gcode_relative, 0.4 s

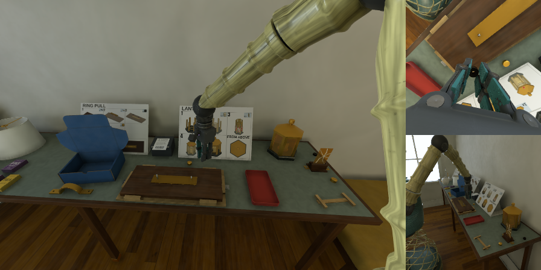R 684 -45 909, 0 -1 -100, 87 49 0, 18. Camera 139 -5 1349, 85 -5 -52, -6 -100 0

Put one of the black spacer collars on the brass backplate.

G91 G1 X-7.1 Y22.3 Z-37.2 A0.0 B0.0 C0.0 S10.4
